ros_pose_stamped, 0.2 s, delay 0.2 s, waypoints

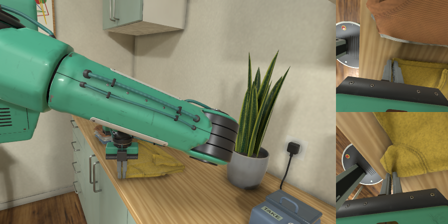R 382 -19 15, 0 0 -100, 91 -41 0, 5. L 439 223 14, -1 0 -100, 100 4 -1, 4. Camera 135 -647 436, 55 80 -25, 83 -55 8
right_pose: {position: {x: 0.3819, y: -0.0187, z: 0.0149}, orientation: {x: 0.839, y: 0.545, z: 0.001, w: 0.001}}
right_gripper: {position: 0.0054}
left_pose: {position: {x: 0.4388, y: 0.2226, z: 0.0143}, orientation: {x: -0.693, y: -0.721, z: 0.002, w: 0.003}}
left_gripper: {position: 0.0045}

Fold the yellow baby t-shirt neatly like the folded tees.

right_pose: {position: {x: 0.3897, y: -0.0174, z: 0.0397}, orientation: {x: 0.810, y: 0.585, z: -0.029, w: -0.014}}
right_gripper: {position: 0.0067}
left_pose: {position: {x: 0.4409, y: 0.2229, z: 0.0197}, orientation: {x: -0.693, y: -0.721, z: 0.019, w: 0.015}}
left_gripper: {position: 0.0066}
